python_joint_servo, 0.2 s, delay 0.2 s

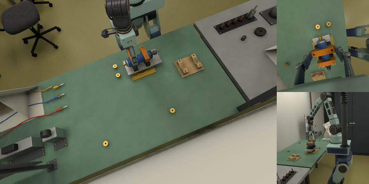R joints 21 13 -2 124 1 44 -114, 376 -148 147, 0 0 -100, -100 0 0, 85. Torso joints 388. Base. Camera 832 -214 789, -37 4 -93, 36 93 -11
arm.servo_j([0.368, 0.221, -0.038, 2.164, 0.013, 0.759, -1.982])
arm.gripper.move(0.085)
torso.move(0.388)
base.move(0.000, 0.000, 0.000)

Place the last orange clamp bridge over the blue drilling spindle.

arm.servo_j([0.376, 0.232, -0.039, 2.154, 0.017, 0.758, -1.995])
arm.gripper.move(0.076)
